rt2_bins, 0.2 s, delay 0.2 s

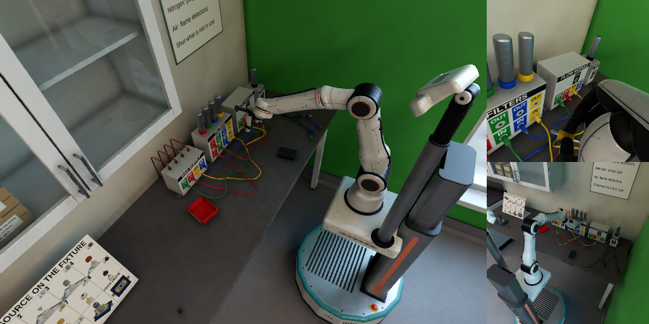R 713 -60 1051, 31 15 -94, 41 -91 -1, 0, tips 25 52 154, 26 79 156, 9 65 88, -14 61 79, -31 59 72. Base. Camera 70 903 2049, 39 -55 -73, -86 -51 -7

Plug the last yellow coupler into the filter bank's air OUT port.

0 148 110 101 127 129 101 255 128 128 128 128 128 128 128 128 128 128 128 128 128 128 128 128 128 128
